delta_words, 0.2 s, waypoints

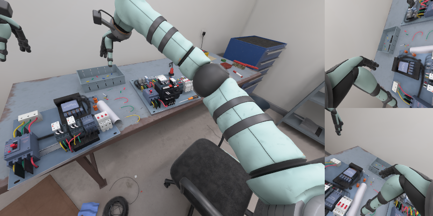R -195 187 453, -29 94 -19, -55 0 84, 81, tips 13 -10 103, 18 89 104, 3 90 105. L -411 151 358, -24 96 -15, 23 -9 -97, 81, tips 13 10 103, 18 -89 104, 3 -90 105. Base. Head -23 31. Camera 542, 6 68 73, 100 -8 0

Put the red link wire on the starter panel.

R left 1 up 2 near 4 cw 1 L left 1 up 2 near 4 tipaway 0t500500500 B501468450
